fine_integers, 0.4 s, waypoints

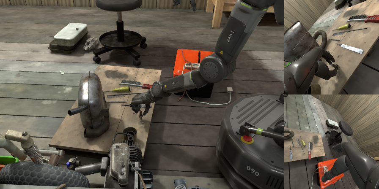R 604 5 602, 0 0 -100, 100 0 0, 96, tips 15 -12 123, 21 106 124, 4 106 125, -13 107 122, -28 104 102. L 574 300 144, 7 3 -100, -95 -29 -8, 24, tips 15 -26 125, 23 -65 126, 6 -65 126, -10 -40 66, -21 -39 60. Camera -199 960 965, 62 -53 -58, -65 -76 0
60370,502,60248,-22208,-22207,40,9600,1492,-1201,12307,2112,10564,12424,394,10633,12533,-1255,10668,12163,-2816,10435,10223,57367,30014,14356,-24672,18347,-657,2442,1494,-2589,12460,2344,-6539,12555,621,-6522,12563,-979,-4027,6625,-2108,-3866,5985

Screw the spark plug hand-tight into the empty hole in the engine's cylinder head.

60373,524,60244,-22206,-22218,41,9600,1492,-1200,12307,2113,10562,12425,393,10631,12533,-1256,10666,12164,-2816,10434,10224,57381,29838,13999,-24610,18299,-786,1558,1525,-3292,12368,2345,-6141,12532,620,-6138,12459,-979,-4027,6525,-2113,-3893,5832
